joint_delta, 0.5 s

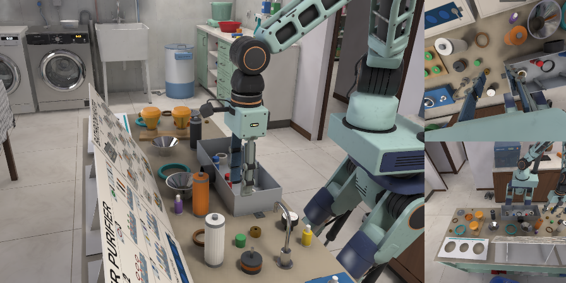R joints -59 34 -44 103 28 53 -6, 469 207 948, 1 -1 -100, 15 -99 1, 56. Torso joints 352. Base. Camera 662 894 1361, -17 -90 -41, -98 17 2

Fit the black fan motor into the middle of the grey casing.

R452596536341525560628500
